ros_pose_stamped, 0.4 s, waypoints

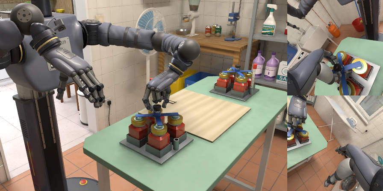R 490 -226 287, 1 0 -100, 94 34 0, 96, tips 15 -12 123, 21 106 124, 4 106 125, -13 107 122, -28 104 102. L 529 82 155, 0 0 -100, 58 81 0, 35, tips 16 -22 124, 24 -71 125, 6 -72 125, -10 -40 60, -22 -40 54. Base. Camera 990 -634 557, -54 74 -39, 81 59 -1
right_pose: {position: {x: 0.4902, y: -0.2256, z: 0.2871}, orientation: {x: 0.575, y: 0.818, z: 0.001, w: 0.002}}
right_gripper: {position: 0.0960}
right_thumb: {thumb_x: 0.0149, thumb_y: -0.0120, thumb_z: 0.1231}
right_index: {index_x: 0.0211, index_y: 0.1056, index_z: 0.1242}
right_middle: {middle_x: 0.0039, middle_y: 0.1063, middle_z: 0.1253}
right_ring: {ring_x: -0.0125, ring_y: 0.1067, ring_z: 0.1216}
right_little: {little_x: -0.0282, little_y: 0.1044, little_z: 0.1022}
left_pose: {position: {x: 0.5293, y: 0.0816, z: 0.1554}, orientation: {x: 0.307, y: 0.952, z: -0.001, w: 0.000}}
left_gripper: {position: 0.0346}
left_thumb: {thumb_x: 0.0159, thumb_y: -0.0221, thumb_z: 0.1240}
left_index: {index_x: 0.0239, index_y: -0.0714, index_z: 0.1252}
left_middle: {middle_x: 0.0065, middle_y: -0.0720, middle_z: 0.1254}
left_ring: {ring_x: -0.0098, ring_y: -0.0399, ring_z: 0.0601}
left_little: {little_x: -0.0215, little_y: -0.0396, little_z: 0.0543}
base: {forward: 0.0000, left: 0.0000, turn_left: 0.000}

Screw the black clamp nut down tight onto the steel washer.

right_pose: {position: {x: 0.4897, y: -0.2250, z: 0.2869}, orientation: {x: 0.575, y: 0.818, z: 0.001, w: 0.003}}
left_pose: {position: {x: 0.5288, y: 0.0821, z: 0.1543}, orientation: {x: -0.057, y: 0.998, z: 0.001, w: -0.001}}
left_gripper: {position: 0.0352}
left_thumb: {thumb_x: 0.0154, thumb_y: -0.0217, thumb_z: 0.1240}
left_index: {index_x: 0.0239, index_y: -0.0718, index_z: 0.1252}
left_middle: {middle_x: 0.0064, middle_y: -0.0725, middle_z: 0.1253}
left_ring: {ring_x: -0.0098, ring_y: -0.0401, ring_z: 0.0658}
left_little: {little_x: -0.0216, little_y: -0.0387, little_z: 0.0590}
